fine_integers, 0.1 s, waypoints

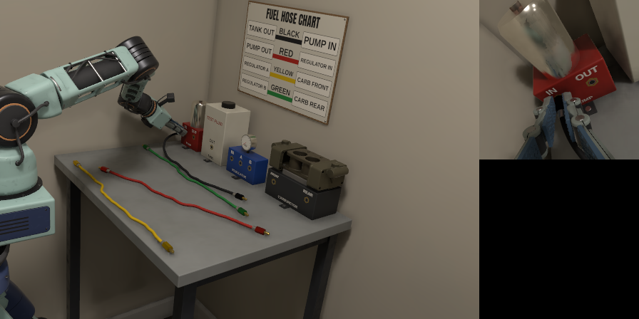R 732 438 66, 83 18 -53, 1 -95 -32, 14. Base. Camera -186 -954 580, 62 71 -34, 77 -62 12
73234,43803,6588,-25098,2122,-13340,1362,0,0,0

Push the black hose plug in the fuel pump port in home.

73065,43826,6696,-25129,2096,-13340,3220,-9,-38,5
